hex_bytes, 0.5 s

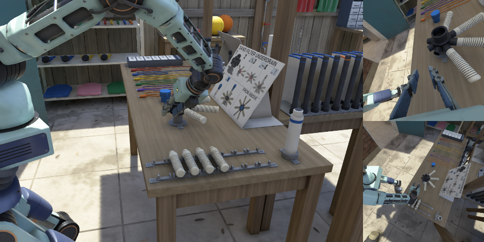R -33 417 989, -43 71 56, 88 22 42, 34. Base. Camera 534, 1 42 91, 100 -2 0

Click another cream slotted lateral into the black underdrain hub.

3AA96645172C8377DEC1E800800800
